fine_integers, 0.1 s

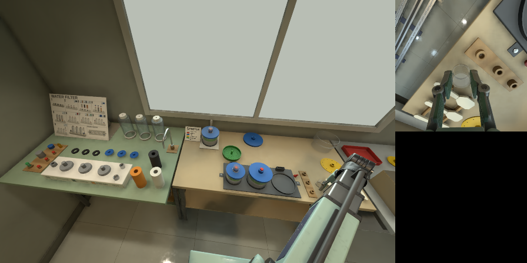R 493 -417 49, 0 0 -100, 73 69 0, 32. Base. Camera 38 180 801, 73 9 -67, 13 -99 0
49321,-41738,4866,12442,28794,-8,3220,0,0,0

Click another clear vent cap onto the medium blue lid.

50087,-35893,7766,10403,29592,-2,2215,1,-17,1
